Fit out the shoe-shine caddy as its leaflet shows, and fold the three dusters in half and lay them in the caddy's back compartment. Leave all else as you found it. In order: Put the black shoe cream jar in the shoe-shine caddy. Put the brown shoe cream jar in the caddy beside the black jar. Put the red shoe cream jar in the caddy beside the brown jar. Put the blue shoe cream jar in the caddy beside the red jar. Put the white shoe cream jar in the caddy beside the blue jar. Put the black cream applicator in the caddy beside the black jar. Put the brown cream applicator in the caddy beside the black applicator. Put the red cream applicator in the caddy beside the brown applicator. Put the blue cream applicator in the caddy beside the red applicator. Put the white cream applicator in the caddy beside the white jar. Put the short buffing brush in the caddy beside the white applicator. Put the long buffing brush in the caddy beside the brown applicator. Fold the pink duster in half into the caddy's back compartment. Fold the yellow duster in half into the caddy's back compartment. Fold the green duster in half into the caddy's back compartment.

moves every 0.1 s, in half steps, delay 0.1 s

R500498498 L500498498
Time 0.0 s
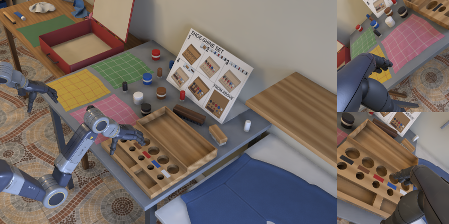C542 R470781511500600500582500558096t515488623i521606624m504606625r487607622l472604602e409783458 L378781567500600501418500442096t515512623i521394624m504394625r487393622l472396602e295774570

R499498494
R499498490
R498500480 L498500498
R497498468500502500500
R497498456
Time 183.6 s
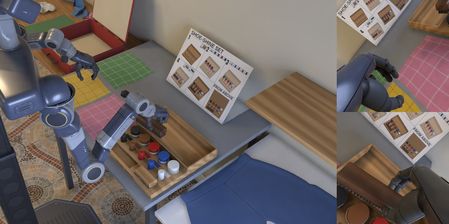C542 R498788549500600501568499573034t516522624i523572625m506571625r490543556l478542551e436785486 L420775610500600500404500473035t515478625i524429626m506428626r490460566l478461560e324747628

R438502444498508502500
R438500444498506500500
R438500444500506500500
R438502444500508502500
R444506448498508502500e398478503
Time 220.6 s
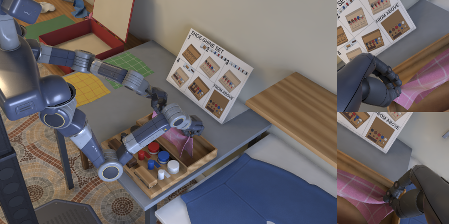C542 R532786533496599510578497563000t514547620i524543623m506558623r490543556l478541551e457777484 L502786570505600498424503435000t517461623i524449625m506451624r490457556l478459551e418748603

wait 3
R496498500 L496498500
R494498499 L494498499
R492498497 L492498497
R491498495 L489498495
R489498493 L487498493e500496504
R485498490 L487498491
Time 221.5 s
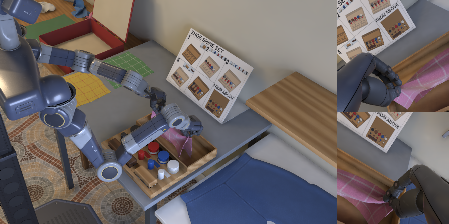C542 R531786533496599510578497562000t514547620i524543623m506558623r490543556l478541551e456778484 L501786569505600498424502435000t517461623i524449625m506451624r490457556l478459551e417749603

R485500490 L485498492
R485502490 L485502490
R487508491 L487508491
R489512495 L491514495
R494516499 L494518499
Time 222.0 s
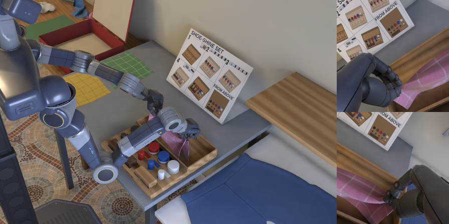C542 R528787530496599510578497562000t514547620i524543623m506558623r490543556l478541551e452780483 L498787567505600498424503435000t517461623i524449625m506451624r490457556l478459551e417749603

R498520502 L496520500
R502520504 L500520504
R505518508 L505518508
R507516509 L509516509
R509514511 L509514511
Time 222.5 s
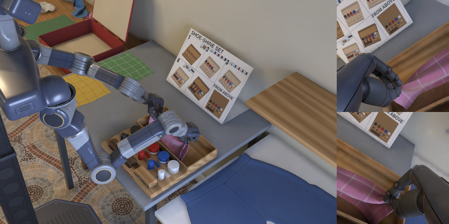C542 R529793531495599510578498563000t514547620i524543623m506558623r490543556l478541551e450781483 L499793567505600498424503435000t517461623i524449625m506451624r490457556l478459551e416751603

R511512513 L511514511
R511512513 L511514513
R511512511 L511514513
R511514511 L511512513
R511514513 L511512511
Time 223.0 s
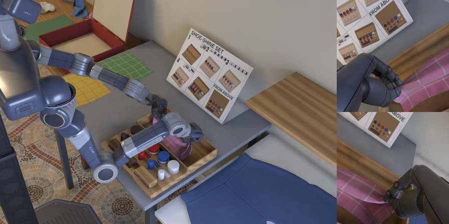C542 R533797534495599510578498563000t514547620i524543623m506558623r490543556l478541551e452780484 L503797571505600498424502436000t517461623i524449625m506451624r490457556l478459551e416752602

R511514513 L511514511
R511512511 L509516511
R509514511 L509514511
R509516511 L509514511
R509516511 L509516511e504494500
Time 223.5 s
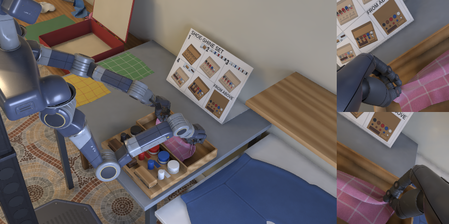C542 R537801537495599510578498563000t514547620i524543623m506558623r490543556l478541551e454779485 L506802574505600498424502436000t517461623i524449625m506451624r490457556l478459551e416752601

R509516511 L509518511
R509516509 L509516511
R509516509 L509516509
R507516509 L507518509
R505516510 L507518507
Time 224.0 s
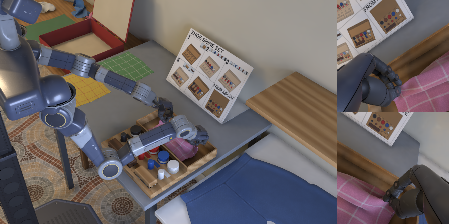C542 R540806540495599509578498563000t514547620i524543623m506558623r490543556l478541551e456778486 L510807576505600498424502436000t517461623i524449625m506451624r490457556l478459551e417751600

R505516508 L505516508
R505514506 L503514508
R502514504 L503512506
R502510504 L502510504
R500506504 L500508502
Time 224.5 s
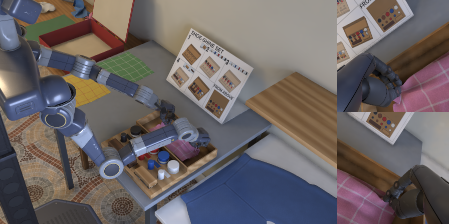C542 R542811541495599509578498563000t514547620i524543623m506558623r490543556l478541551e456778487 L512811578505600498423502436000t517461623i524449625m506451624r490457556l478459551e418752598

R498502502 L498504502
R498502502 L498502500
hold
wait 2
Rt504511495i496494497m500494498r500500501l500500501 Lt500487495i497507497m500503498
Rt503498500i499504501m500501500r500500503l500500503 Lt499498498i499497499m500494500r499500503l500501501
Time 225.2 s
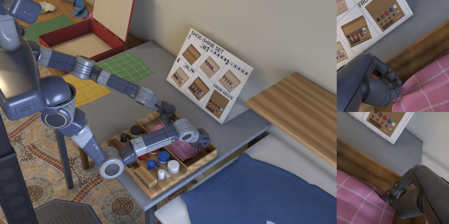C542 R542812542496599510578497563000t514547620i524543623m506558623r490543556l478541551e457778487 L512812578505600498423502436000t517461623i524449625m506451624r490457556l478459551e418752597

Rt502483504i501518503m500507502r500498508l501498507 Lt498510500i500487500m501484501r500504505l501502506
Rt502478504i502521502m501510502r500498505l500499505 Lt498514501i500482501m500481502r500502505l501502508
Rt502479505i501517502r500499503 Lt499514502i500486501
Rt500490502i499511500m500507502r500500502l500500502 Lr500500502
Rm500506501 Li500499499m500495500r500500502
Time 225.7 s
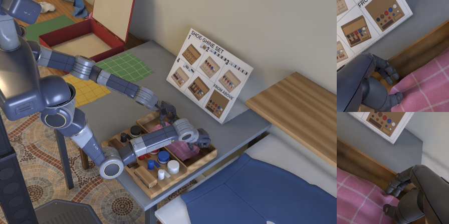C542 R542812542496599510578497562021t515528624i525563626m506565624r490541562l478540557e456778487 L512812578505600498423502436024t515472624i524432626m506435625r490460562l479461558e418752597

Rm500505501r500500502 Lr500500502
Ri500501500m500505501r500500502 Lr500500502
Rm500506501l500499501 Lm501495501r500500502
Lr500500502
Rm500506501
Rm500506501l501500500 Lm501495501
hold
Rm500507501 Lm500494502
hold
L500498504
R502494502 L501496506m500495501
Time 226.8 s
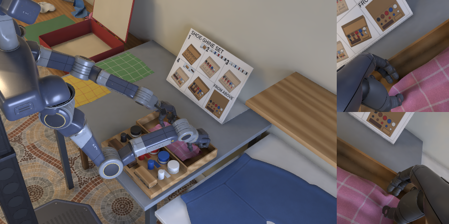C542 R542812542496599510578497562028t515525625i523568626m506567625r490541566l479539559e456778487 L512812578505600498424503436029t515475624i524431625m506432626r490460566l479461559e418752597

R502490504m501507502 L501490506
R502484504 L501484506
R500478504 L500478504
R500472502m500506501 L500474502t500499500m500496500
R498466502m500504500 L498468502
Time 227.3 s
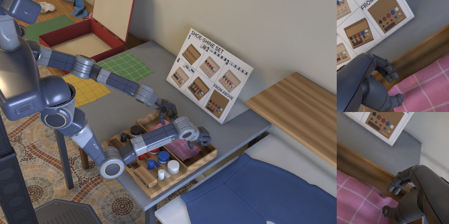C542 R542809542496599510578497562030t515525625i523568626m507571626r490541566l479539559e457777487 L512809578505600498424503436030t515475624i524431625m506429626r490460566l479461559e418752598

R498462500 L498462500m500499499
R496458498m500496499 L496456498m500503499
R494452497m500495499 L494452497m500504499e503480514
R491448495m500495499 L492450497m500504500
R491448495 L492450497
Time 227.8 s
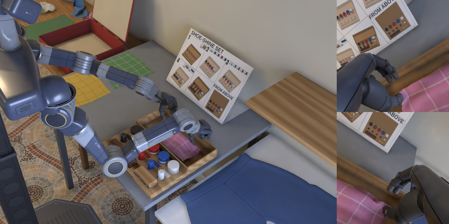C542 R542798542496599510578497563030t515525625i523568626m507570626r490541566l479539559e460776487 L512798578505600498424503436029t515475624i524431625m506430625r490460566l479461559e419748601

R491452495 L491452495498500500500
R492456497e519488494 L491456495
R494462497 L492462497
R494468497 L492468497
R494472497 L494472497
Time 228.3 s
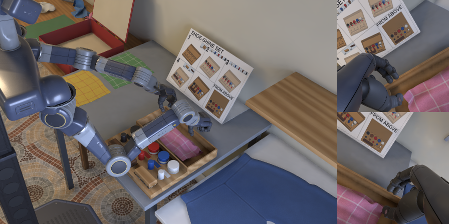C542 R541786540496599510578497562029t515525625i523568626m507569625r490541566l479539559e463773486 L510787577505600497424502435028t515475624i524431625m506432625r490460566l479461559e420745603

R494478499 L496478498
R494484499 L496484498
R496488500 L496490498
L496494498
hold
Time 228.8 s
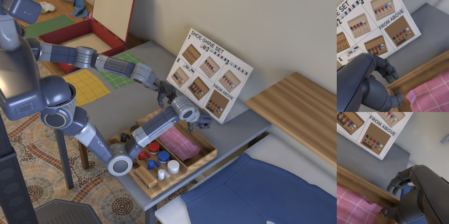C542 R540782540496599510578497562029t515525625i523568626m507569625r490541566l479539559e465772486 L510782576505600497424502435028t515475624i524431625m506432625r490460566l479461559e420743603

R496498500
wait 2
L492498505t500509500i500492500m500491500
L487498507t500516500i500484500m500484500
L477500514
L468500521e479508528
L457498529
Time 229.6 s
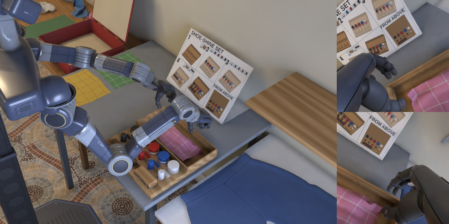C542 R540782540496599510578497562029t515525625i523568626m507569625r490541566l479539559e465772486 L508782578505600497424502435054t515487625i524418625m506418626r490460566l479461559e419745605

L447498534500502500500
L436498541
R496498500 L429498548
R494500503 L423498550e435522547
R492502505 L421500551e430520546
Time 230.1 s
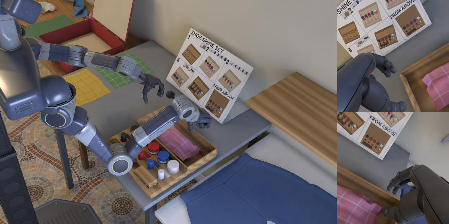C542 R540782540495599510578497563029t515525625i523568626m507569625r490541566l479539559e465772486 L493782588506600497423503436060t515491624i524416625m506416625r490460566l479461559e406751616

R492504505 L421500553e426522540
R490504505 L423500552e423522532
R489506507498498498500 L423498552e420520527
R487508507 L421498551e416520523
R487510507498500498500 L421498551500502500500e413518517
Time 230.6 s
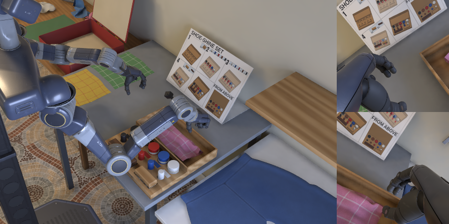C542 R538783541496600509578498563029t515525625i523568626m507569625r490541566l479539559e464773486 L472782602506600497423502436060t515491624i524416625m506416625r490460566l479461559e385757627

R487510509498500498500 L423500550e411516511
R485510510498500498500 L423500550e410514506
R483512510498500498500 L423498552e409510500
R481514512498500496500 L421500553e409508492
R481514514496500496500 L421500551e408504486
